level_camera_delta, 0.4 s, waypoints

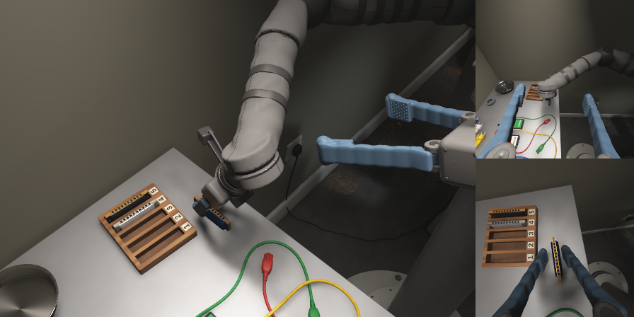R -66 756 542, -34 88 32, 68 0 74, 30. L 149 389 388, -65 44 62, 73 13 67, 124. Camera 805, -1 75 66, 100 1 0

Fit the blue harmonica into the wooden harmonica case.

R502519501500500500496 L500500500
